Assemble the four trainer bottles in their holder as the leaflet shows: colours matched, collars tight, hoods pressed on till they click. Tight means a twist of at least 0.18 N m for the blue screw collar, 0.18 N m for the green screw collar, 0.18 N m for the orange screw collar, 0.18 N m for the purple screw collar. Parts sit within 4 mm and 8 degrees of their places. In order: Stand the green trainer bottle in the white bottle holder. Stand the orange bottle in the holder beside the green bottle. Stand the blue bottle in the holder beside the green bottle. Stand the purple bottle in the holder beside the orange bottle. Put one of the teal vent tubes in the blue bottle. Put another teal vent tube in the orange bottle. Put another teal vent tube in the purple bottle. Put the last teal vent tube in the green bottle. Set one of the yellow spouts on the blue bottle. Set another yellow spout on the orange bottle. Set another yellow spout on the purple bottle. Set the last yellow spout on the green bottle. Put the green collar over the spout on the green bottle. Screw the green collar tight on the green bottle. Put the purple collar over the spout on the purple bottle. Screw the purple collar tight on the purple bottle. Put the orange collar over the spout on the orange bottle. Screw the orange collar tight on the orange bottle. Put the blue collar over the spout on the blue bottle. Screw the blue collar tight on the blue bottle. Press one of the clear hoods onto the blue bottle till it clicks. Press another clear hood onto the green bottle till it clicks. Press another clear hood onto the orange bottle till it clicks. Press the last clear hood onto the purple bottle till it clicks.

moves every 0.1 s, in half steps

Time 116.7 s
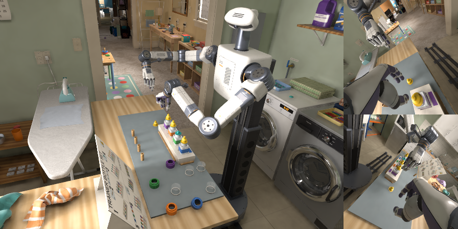C530 R470658612500600499536499407016t515525624i515569626m506543574r490540566l478539559e526618676 L495669562501600503551502414040t515480624i524426625m506426626r490459563l478461557e553649477

L443566559r500500502l501501503
L446570557496500502500r500500502l501500502e475490556
L448572556e466470543
L454578546497498504500r500501501e462460531
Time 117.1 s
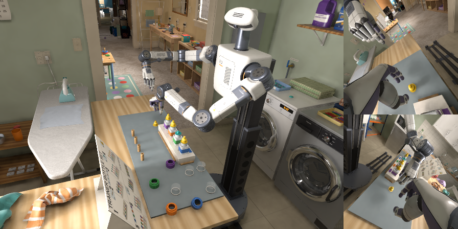C530 R470658613500600499536499407016t515525624i515569626m506543574r490540566l478539559e526617676 L484683574501600500551500414040t515481624i524426625m506426626r490459565l479461560e547646488

L462582536r500501501e467462524
L477578521e476470515
L489564508e486480507
L497540499e494490501
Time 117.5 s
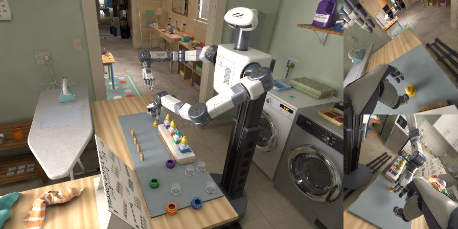C530 R470658613500600499536499407016t515525624i515569626m506543574r490540566l478539559e526617676 L480697578500600500552500414040t515481624i524426625m506426626r490460565l479461560e542640492

hold
hold
hold
hold
L500522500
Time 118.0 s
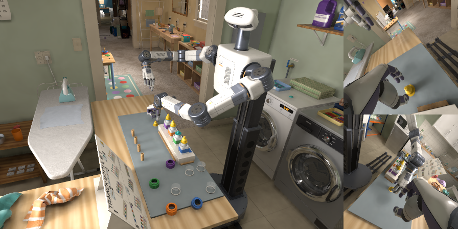C530 R470658613500600499536499407016t515525624i515569626m506543574r490540566l478539559e526617676 L480698578500600500552500415040t515481624i524426625m506426626r490460565l479461560e541639492

L500542500t500495500i500505500m500506500
L502550499
L500542500t500495500i500505500m500506500
L500526500t500496500i500506500m500506500
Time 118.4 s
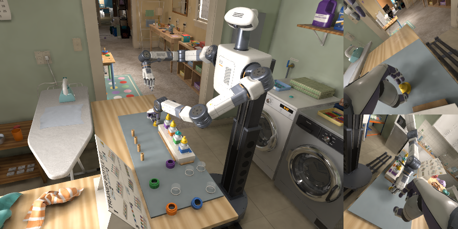C530 R470658613500600499536499407016t515525624i515569626m506543574r490540566l478539559e526617676 L480706577500600500552500415030t515476624i524431626m506432626r490460566l479461560e543643494

Lt500496500i500505500m500506500
Lt500496500i500506500m500506500
L500500500499500498500t500495500i500506500m500506500
Lt500500499i500504500m500501499
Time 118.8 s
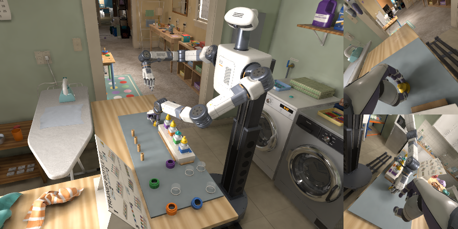C530 R470658613500600499536499407016t515525624i515569626m506543574r490540566l478539559e526617676 L480708577500600500552500415021t515473625i524437626m506437626r490460566l479461560e544643495

Lt500494498i499502499m500503498l500500499
Lt501487497i499504498m500505497r500500497l500500497
L499482498t501485497m500506498
L499450498t501487497i499505498r500500497l501500497
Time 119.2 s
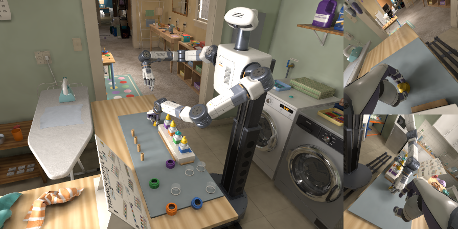C530 R470658613500600499536499407016t515525624i515569626m506543574r490540566l478539559e526617676 L480707577501600500552499414019t515472624i524437625m506438625r490460563l479461557e543643495

L500416500i499506498m500507498r500500497l501499498
L500396500t501488497i499507498m500507497l501499498e472444467
L502386499t501487496m500508497r500500497l500500498e465426464
L504384491500500500500t501486496i499507498l500500498e470428464
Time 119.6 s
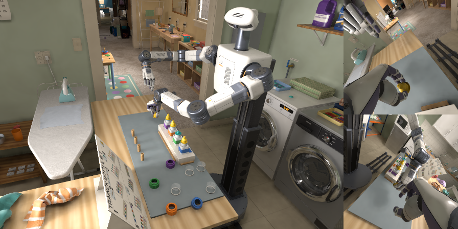C530 R470658613500600499536499407016t515525624i515569626m506543574r490540566l478539559e526618676 L480688577500600500552500415019t515472624i524437625m506438626r490460560l479460555e538633489

L515392476r500499497l500500498e490456455
L530406453l500499498e506474438
L543434428e520484417
L554464409r499499498l500499499
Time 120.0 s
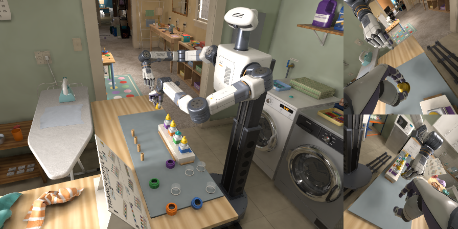C530 R470658613500600499536499407016t515525624i515569626m506543574r490540566l478539559e526618676 L485669569499600500552500415019t515472624i524437625m507438626r490459557l479459552e538626477

L560488399
L562500398
L561504401
L562504398
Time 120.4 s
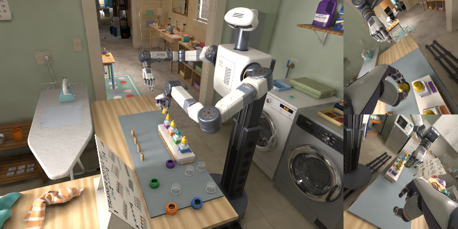C530 R470658612500600499536499407016t515525624i515569626m506543574r490540566l478539559e526618676 L497667549499600500552500415019t515472624i524437625m507438626r490458556l478459552e550626456

L562504398
L562504398e584486415
L562506398499502498500
L561510401
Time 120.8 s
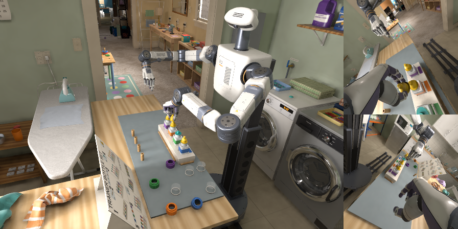C530 R470658612500600499536499407016t515525624i515569626m506543574r490540566l478539559e526617676 L510667528499600500552500414019t515472624i524437625m507438626r490458556l478459552e567624439

L550524418
L531546448
L515548476
L503530494
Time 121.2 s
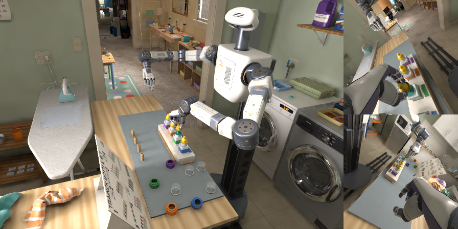C530 R470658612500600499536499407016t515525624i515569626m506543574r490540566l478539559e526617676 L517674516500600500551500414019t515472624i524437625m507438626r490458556l478459552e580625431

hold
hold
hold
hold
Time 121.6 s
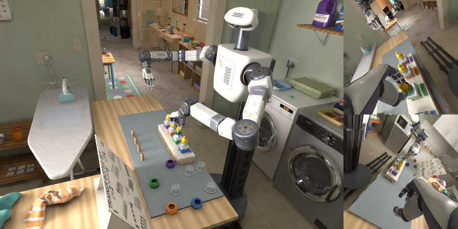C530 R470658613500600499536499407016t515525624i515569626m506543574r490540566l478539559e526617676 L517676516500600500551500414019t515472624i524437625m507438626r490458556l478459552e580626431

hold
L499502498502500504500
L497506499503500505500
L500512500
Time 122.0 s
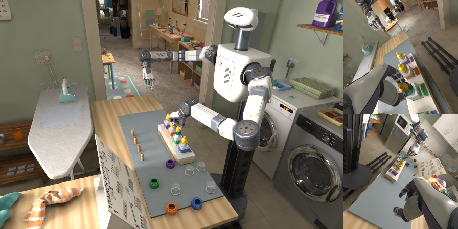C530 R470658613500600499536499407016t515525624i515569626m506543574r490540566l478539559e526617676 L517676516498600501551501414019t515472624i524437625m507438626r490458556l478459552e581626431

L500518500501500502500
L500520500
L500518500
L500512500
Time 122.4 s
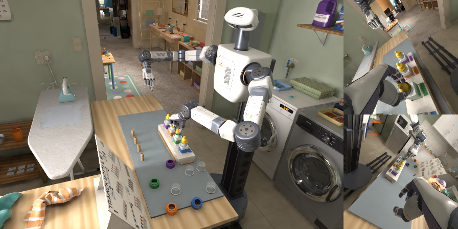C530 R470658613500600499536499407016t515525624i515569626m506543574r490540566l478539559e526617676 L517680516497600501551502414019t515472624i524437625m507438626r490458556l478459552e582628432

L500508500
L500504500
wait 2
Lt500493498i499504499m500504498
Lt501500500i500501500m500501500
L500498500t500502500i500498500m500498500
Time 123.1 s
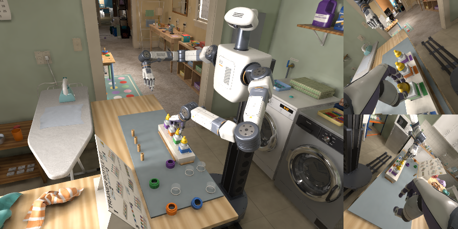C530 R470658613500600499536499407016t515525624i515569626m506543574r490540566l478539559e526617676 L517681516497600501551502414020t515473624i524437625m507438626r490458556l478459552e582628432

L499492498t500501500i500499500m500499500
L496470493t500502500i500497500m500497500
L493450481t500505500i500494500m500492500r500500501l500500501
L481460451t500517500i500482500m500481500r500501504
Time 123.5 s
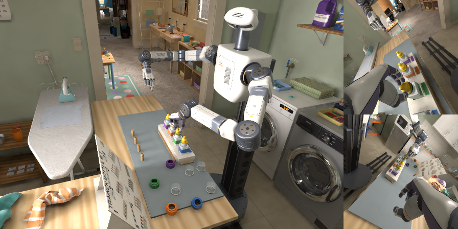C530 R470658613500600499536499407016t515525624i515569626m506543574r490540566l478539559e526617676 L516675514497600501551502414027t516476624i524433625m507433626r490458556l478459552e582626431

L469486419t500517500i500481500m500480499l501502505
L461510399r500501507l500501504
L458522393501500497500l500501502
L460528397i499498500r500500504l500500502
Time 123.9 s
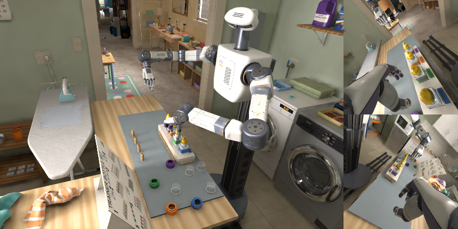C530 R470658612500600499536499407016t515525624i515569626m506543574r490540566l478539559e526617676 L509675496498600501551502414063t516492624i524415625m507414625r490460563l478460556e587622427

L459528395r500500502e506492495
L460526397497500499500e499496498
L458524398r500500501l501500502e493504504
L461528399e488508506
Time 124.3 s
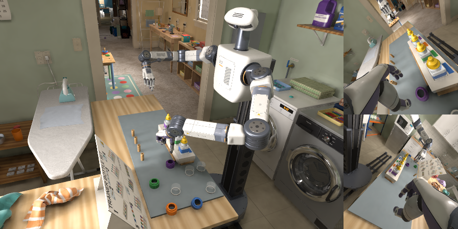C530 R470658613500600499536499407016t515525624i515569626m506543574r490540566l478539559e526618676 L501681475499600501551501414064t516493624i523414626m507413625r490460566l478460558e587622427

L460528397
L460526397499498498500l500501501
L460526401
L463538407
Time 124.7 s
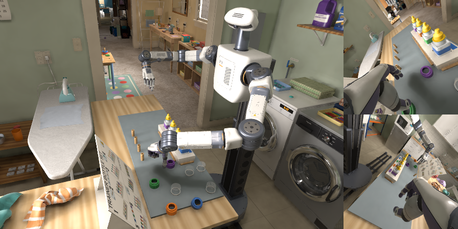C530 R470658613500600499536499407016t515525624i515569626m506543574r490540566l478539559e526618676 L492686455500600501552501415064t516493624i523414626m507413625r490460566l478461560e582624430

L466552418
L478564444
L491564473
L498542492
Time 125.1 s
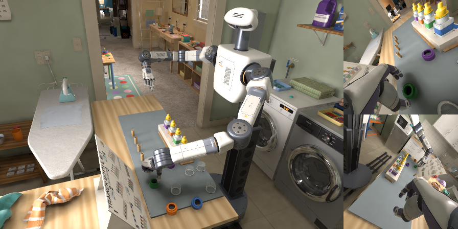C530 R470658612500600499536499407016t515525624i515569626m506543574r490540566l478539559e526618676 L488698443500600501552501414064t516493624i523414626m507413625r490460566l478461560e573629436

hold
hold
hold
hold
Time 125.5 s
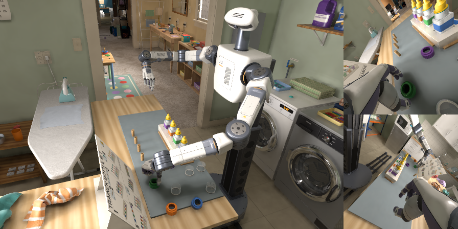C530 R470658613500600499536499407016t515525624i515569626m506543574r490540566l478539559e526618676 L488700442500600501552501415064t516493624i523414626m507413625r490460566l478461560e573630437

L500518500
L500536500499500498500t499495500i500504500m500505500
L500542500
L500534500t500495500i500504500m500505500
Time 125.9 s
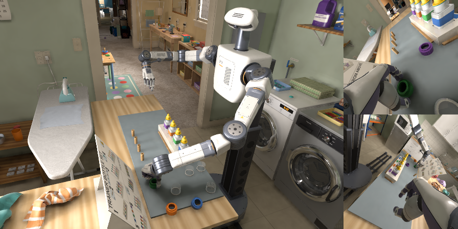C530 R470658613500600499536499407016t515525624i515569626m506543574r490540566l478539559e526618676 L488706442500600500552500415056t515489624i523417626m507418625r490460566l478461560e571632439

L500522500t500496500i500505500m500505500
Lt500496500m500505500
Lt500496500i500505500m500505500
Lt500496500i500505500m500505500
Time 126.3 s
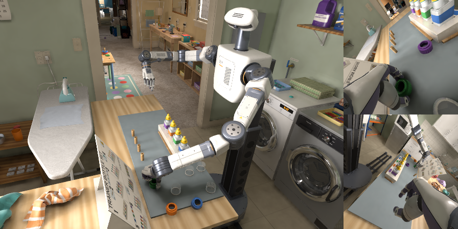C530 R470658613500600499536499407016t515525624i515569626m506543574r490540566l478539559e526618676 L488708442500600500552500415046t515484624i523423626m507423625r490460566l478461560e570633441

Lt500496500i500505500m500505500
Lt500501500i500506500m500499500
Lt500496500i500502500m500501500
L503488510498496501500t501489499i500504499m500504499r500500498l501499498e514490484
L508466525498488501500t501481497i499506498m499508498r500500497e541480465
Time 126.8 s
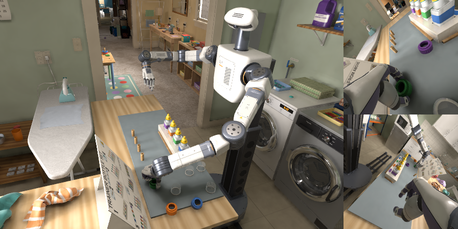C530 R470658613500600499536499407016t515525624i515569626m506543574r490540566l478539559e526618676 L488707443500600500553500415044t515484625i524425626m507425625r490460566l479461559e571633440

L520448546500478500500i499508498r500500497l501500497e564474451
L532446569500468500500t501482496i499510498m500510497r500500497l501500497
L535448585500460500500m500510498r500500497
L537448596500456500500r500500497l500500498
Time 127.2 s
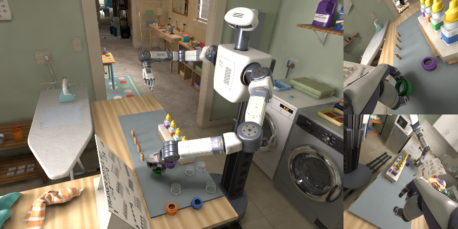C530 R470658612500600499536499407016t515525624i515569626m506543574r490540566l478539559e526618676 L493697455500600498569498427042t515483624i524426625m506425625r490460562l479460556e585627430

L536444599503454501500t501482497r500500497l500500498
L537446598503456501500
L537446598504456500500r500499497l500499498
L537448598504456498500
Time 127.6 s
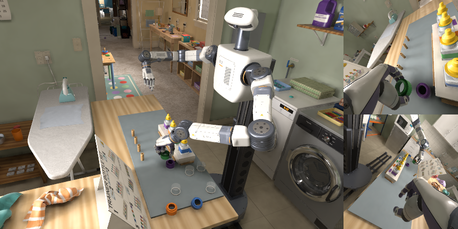C530 R470658613500600499536499407016t515525624i515569626m506543574r490540566l478539559e526618676 L501686475500600499588499452042t515483624i524426625m506426625r490460559l479460553e593621425

L537448596502454499500
L537446596500454500500r500499499l500499499
L536446594500454500500
L536448594500454500500
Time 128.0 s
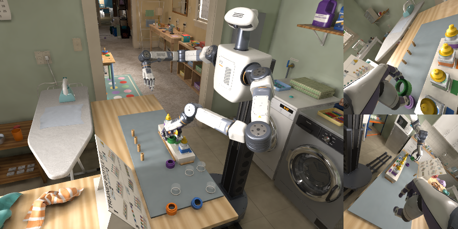C530 R470658613500600499536499407016t515525624i515569626m506543574r490540566l478539559e526618676 L508675494500600500598500481042t515483624i524426625m506426625r490458557l478459552e589625428

L533448593500454500500r499499499l500499499
L536450594500454500500e404534562
L532470583501460497500e410532565
L521510557499472498500
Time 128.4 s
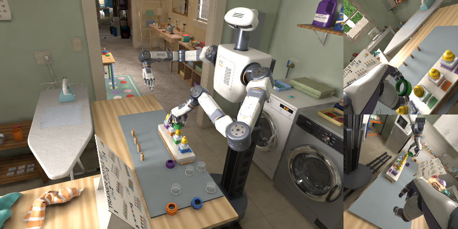C530 R470658613500600499536499407016t515525624i515569626m506543574r490540566l478539559e526618676 L515666512499600501599501512042t515483624i524426625m506426625r490458556l478458551e573632438

L512534532499486498500
L506528512499494498500
hold
hold
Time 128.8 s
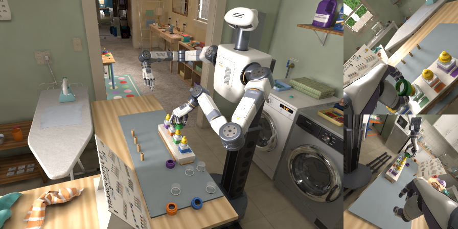C530 R470658612500600499536499407016t515525624i515569626m506543574r490540566l478539559e526618676 L517670516500600500598500519042t515483624i524426625m506426625r489458556l478458551e570637443

hold
hold
L500504500496500500500
L500510500491500500500
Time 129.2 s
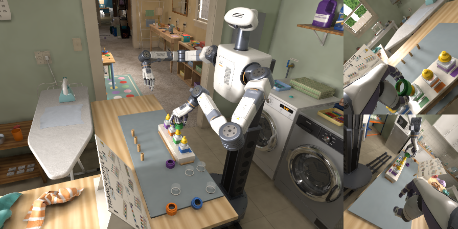C530 R470658613500600499536499407016t515525624i515569626m506543574r490540566l478539559e526618676 L517670516500600499598500519042t515483624i524426625m506426625r489458556l478458551e570637443

L501520502
L500530500
L500536500
L500538500
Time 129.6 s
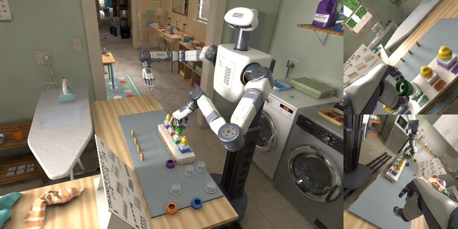C530 R470658613500600499536499407016t515525624i515569626m506543574r490540566l478539559e526618676 L517676516500600496598500519042t515483624i524426625m506426625r489458556l478458551e570639444

L500532500
L500528500
L500522500
L502518499
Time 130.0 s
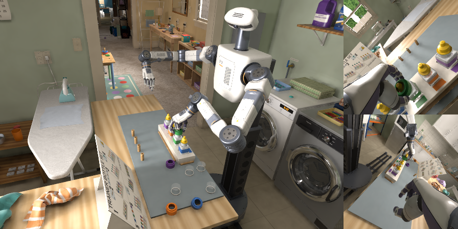C530 R470658613500600499536499407016t515525624i515569626m506543574r490540566l478539559e526618676 L517681516500600496598501519042t515483624i524427625m506426625r489458556l478458551e572641445

L502516499
Le499496498
hold
hold
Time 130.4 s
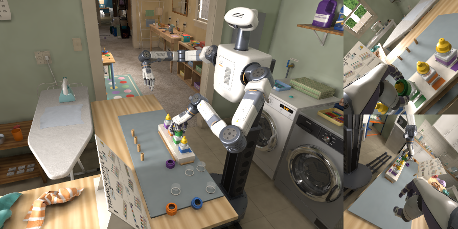C530 R470658613500600499536499407016t515525624i515569626m506543574r490540566l478539559e526617676 L517683516500600496598501519042t515483624i524427625m506426625r489458556l478458551e572641445

hold
L500502500500544500500
L500502500500590500500
L501500497500614500500e539418428
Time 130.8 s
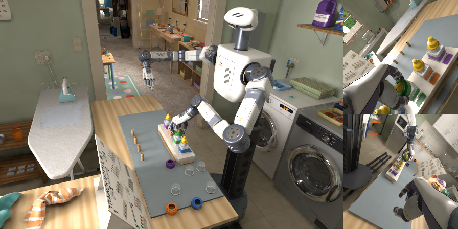C530 R470658613500600499536499407016t515525624i515569626m506543574r490540566l478539559e526617676 L517683516500600496600500491042t515483624i524427625m506426626r489458556l478458551e576636439

L503500496500616500500
L502502499503608501500
L501502502503602501500e481406476
L501500502503592501500e456388489
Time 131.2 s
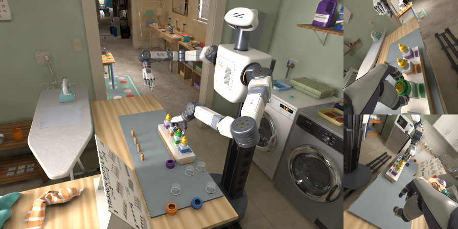C530 R470658613500600499536499407016t515525624i515569626m506543574r490540566l478539559e526618676 L518683516497600497566499425042t515483624i524427625m506426626r489458556l478458551e577619430

L498500496502580499500e446402505
L497500495502570499500
L498502496502572499500
L500500500502580499500
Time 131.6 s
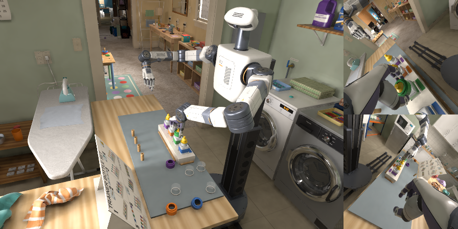C530 R470658613500600499536499407016t515525624i515569626m506543574r490540566l478539559e526617676 L517683516496600499519499402042t515483624i524427625m506426626r489458556l478458551e568607432

L501500502502588499500
L501500502502600499500e446524544
L498502501502610499500
L498502501500614500500e426506566
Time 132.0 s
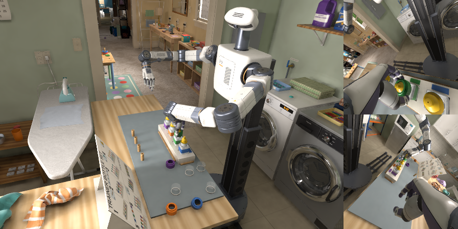C530 R470658612500600499536500407016t515525624i515569626m506543574r490540566l478539559e526617676 L518683515497600502454500411042t515483624i524427625m506426626r489458556l478458551e559611440

L500500500500616500500
L500500500500616500500e428496578
L500500500499616498500
L500502500497618499500e441486578
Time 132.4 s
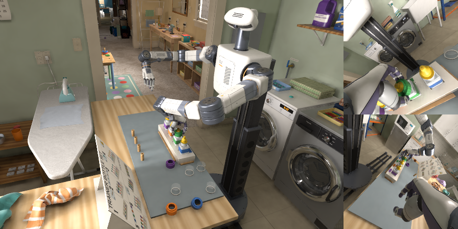C530 R470658613500600499536499407016t515525624i515569626m506543574r490540566l478539559e526617676 L517683516499600505404500471042t515483624i524427625m506426626r489458556l478458551e545611454

L500502500497616499500
L500500500497616499500e457474565
L500500500497612499500t500484497i499507499m501508497r500499500
L499500498497584499500t500493499i499503500m500503499
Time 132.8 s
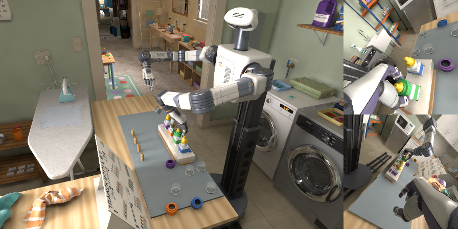C530 R470658613500600499536499407016t515525624i515569626m506543574r490540566l478539559e526618676 L517684516502600504412500548042t515483624i524427625m506426626r490458556l478458551e537607467

L499500498497546499500t500501500i500499500m500499500r500501500
L499500498498516501500t500503500i500497500m499497500r500501500
L499500498498502501500t500504500i500495500m500495500
L500500500496466502500t500507500i500493500m500492500r500501504l501502503
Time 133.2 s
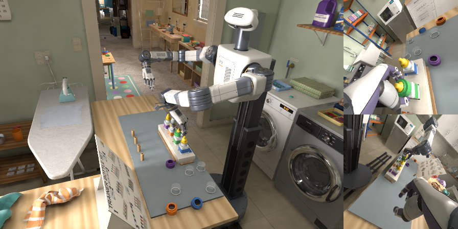C530 R470658612500600499536499407016t515525624i515569626m506543574r490540566l478539559e526618676 L517683515503600503424500565048t515486624i524423625m506423626r490458556l478458551e536606469

L501498502496422505500t500504500i500494500l500501503e514510475
L501498502496396505500t500501500m500497500r500502504l500501503
L500498500496390502500r500501505l501503503e530516450
L502500499500388500500l501502504
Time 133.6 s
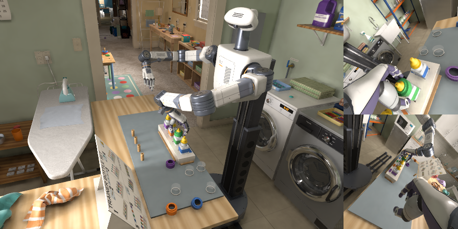C530 R470658613500600499536499407016t515525624i515569626m506543574r490540566l478539559e526617676 L517683516500600500400500508057t515490624i524418625m506417626r490460561l478460555e540609463

L502500499502388499500r500499503e549512429
L500500500502388499500r500500502
L498498501500388500500r500500502l500500502
L500500500501390502500e569502425
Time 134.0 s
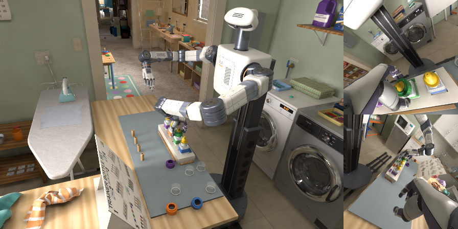C530 R470658613500600499536499407016t515525624i515569626m506543574r490540566l478539559e526618676 L517683516500600499424500435057t515489624i524418625m506417626r490460565l478461558e550612449

L500500500501390502500
L500500500501388502500e570488436
L500500500501388502500
L500498500501402502500e551464455
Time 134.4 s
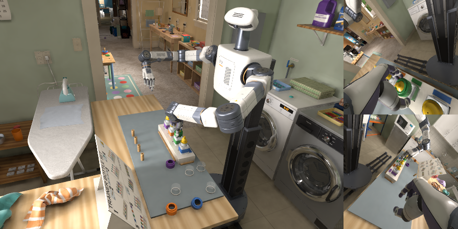C530 R470658612500600499536499407016t515525624i515569626m506543574r490540566l478539559e526618676 L517683516500600499490499400057t515489624i524418625m506417626r490460566l478461559e564610436

L500498500501418502500e527456474
L501498502501430502500
L502500504501432502500e527502483
L502500504503432501500e544554484
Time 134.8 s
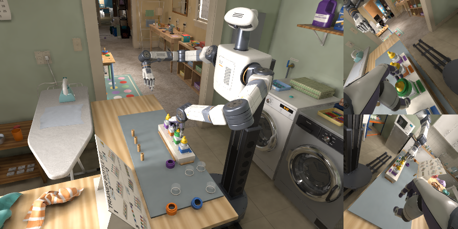C530 R470658613500600499536499407016t515525624i515569626m506543574r490540566l478539559e526618676 L517683516500600499542499409057t515489624i524418625m506417626r490460566l478461559e569604431

L501500502503430501500e553588488
L498498496500438500500t500495500i500505500m500505499e546588498
L498498496498456501500
L497500499498476501500t500495500i500505500m500505500
